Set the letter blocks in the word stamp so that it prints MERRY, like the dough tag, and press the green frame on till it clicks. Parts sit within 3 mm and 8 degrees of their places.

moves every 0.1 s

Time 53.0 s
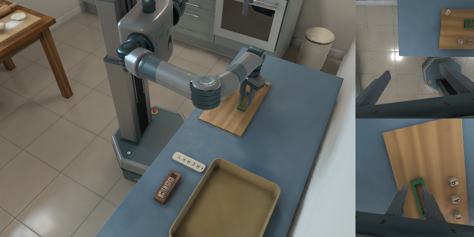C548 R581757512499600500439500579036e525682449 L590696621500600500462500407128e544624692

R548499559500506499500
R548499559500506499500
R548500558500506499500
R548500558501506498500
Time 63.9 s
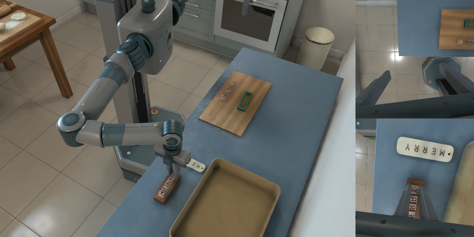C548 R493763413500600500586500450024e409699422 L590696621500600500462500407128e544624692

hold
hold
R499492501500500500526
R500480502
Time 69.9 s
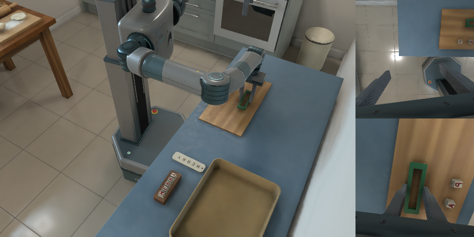C548 R583764523500600500411500546040e532685456 L590696621500600500462500407128e544624692

R486461483
R476470471
R468482460e466489465
R461492451e457495457
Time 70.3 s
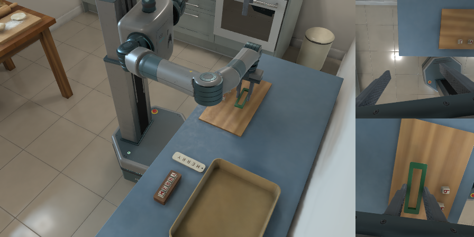C548 R576756514501600500411501546040e524680449 L590696621500600500462500407128e544624692

R457497445e450498454
R454499442500501501500
R453499441
R453499441
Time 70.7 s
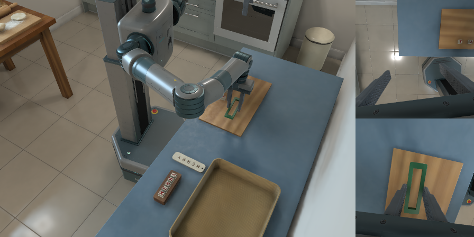C548 R562755496500600500412500547040e508679435 L590696621500600500462500407128e544624693

R453499441
R453499441e432506464
R452499440500501500500e430506469
R453499441e427506472
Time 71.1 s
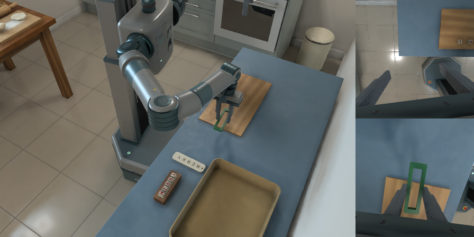C548 R547755478500600500412500547040e486681423 L590696621500600500462500407128e544624693

R453500441
R453500441
R453500441499501501500
R453499441
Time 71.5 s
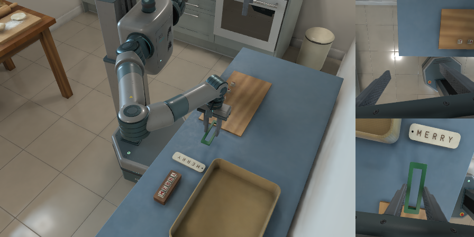C548 R533755460501600501412500548040e462685416 L590696621500600500462500407128e544624692

R453499442
R453499441
R453499441
R453499441500501500500
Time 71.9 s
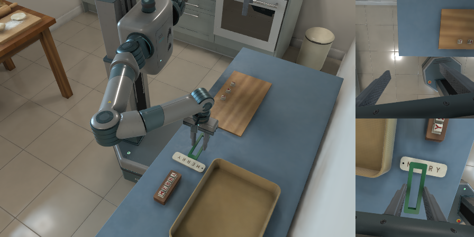C548 R518755441500600500412500548040e440690415 L590696621500600500462500407128e544624692

R453499441
R453499442
R453499442499501501500
R453500442
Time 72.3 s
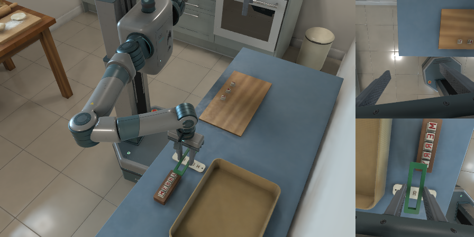C548 R504755423500600501413500549040e421695418 L590696620500600500462500407128e544624692

R454502443499501501500
R458505448
R464507456
R473508467e481508507
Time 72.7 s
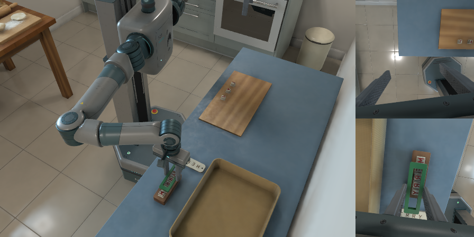C548 R491757407500600501413500550040e409697422 L590696620500600500462500407128e544624692

R481508478
R489506487
hold
hold
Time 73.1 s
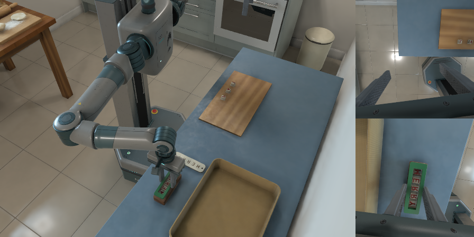C548 R488759403500600500413500550040e405699423 L590696620500600500462500407128e544625692

hold
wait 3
R500498502
R500498503
hold
